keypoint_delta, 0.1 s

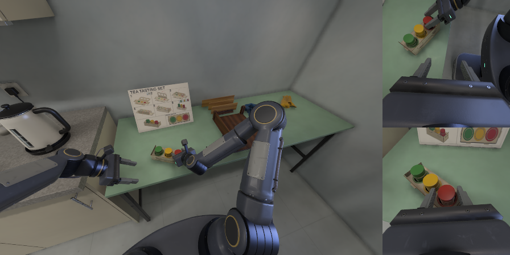R -75 606 434, -45 57 69, 84 0 54, 53. L -245 514 267, 62 74 25, 37 0 -93, 75. Camera 671, 0 69 73, 100 0 0

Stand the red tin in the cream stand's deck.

R504481499500500498499500499 L500500500
